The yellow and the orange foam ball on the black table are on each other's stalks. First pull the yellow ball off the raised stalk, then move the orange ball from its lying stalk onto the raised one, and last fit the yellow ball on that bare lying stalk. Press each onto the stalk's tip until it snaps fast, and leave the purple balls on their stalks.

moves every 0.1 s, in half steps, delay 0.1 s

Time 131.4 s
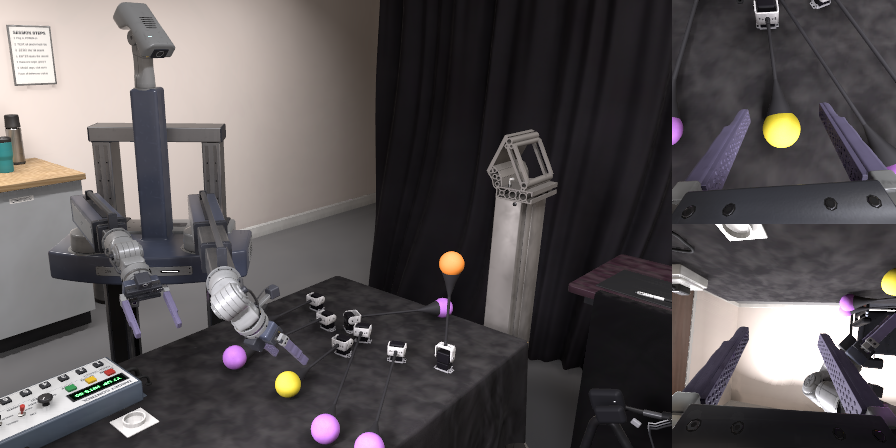C516 R404646551549545425584499554080e360618619 L476666557546576546579489440080e441618553

R500454500e502452499 L498452501e501452502
R498468501e501462497 L500466500e504462505
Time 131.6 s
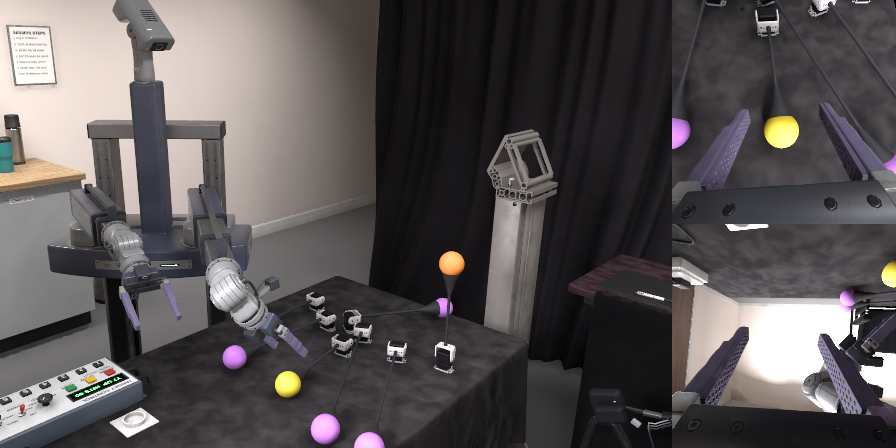C516 R404643551549545425584499554080e360615619 L476662557545576546579489440080e441615553

hold
R498496501
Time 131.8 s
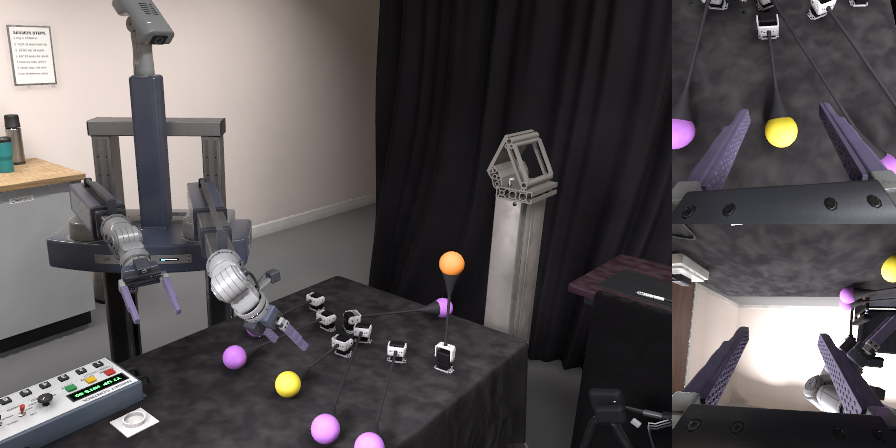C516 R404640551548547426584499554080e361611618 L476659557545577545579490440080e441611553

hold
hold
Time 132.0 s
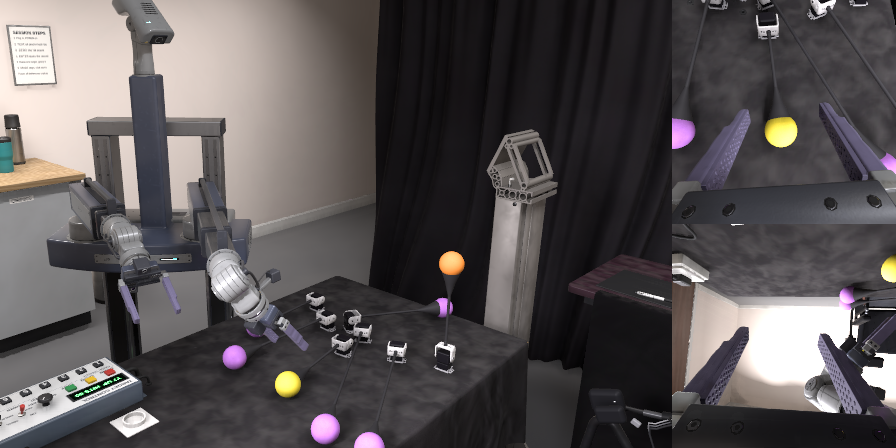C516 R404640551548547426584499554080e361611618 L476659557545577545579490440080e441611553

hold
hold
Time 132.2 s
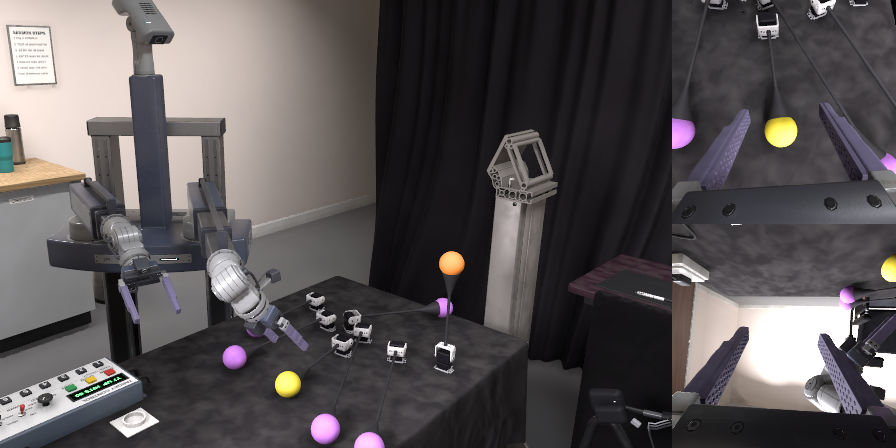C516 R404640551548547426584499554080e361611618 L476659557545577545579490440080e441611553

hold
hold
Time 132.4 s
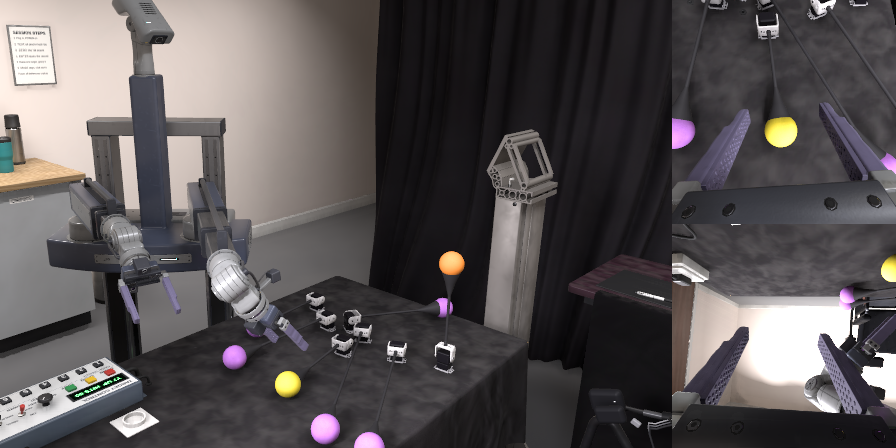C516 R404640551548546426584499554080e361611618 L476659557545577545579490440080e441611553

hold
hold
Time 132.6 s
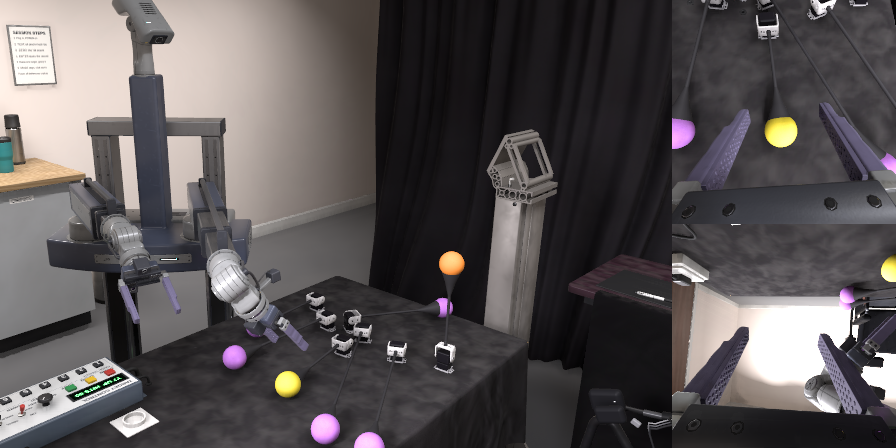C516 R404640551548546426584499554080e361611618 L476659557545577545579490440080e441611553

hold
